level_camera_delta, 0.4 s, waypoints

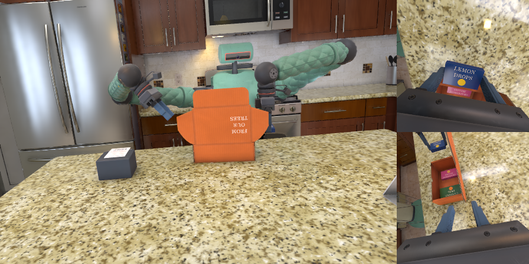R -128 195 1073, 64 77 -7, -12 1 -99, 40. L 255 277 1112, 0 100 0, -11 0 -99, 81. Base. Camera 1307, -2 24 97, 100 8 0

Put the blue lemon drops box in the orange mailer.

R500500500 L339509509500501500499 B500500500
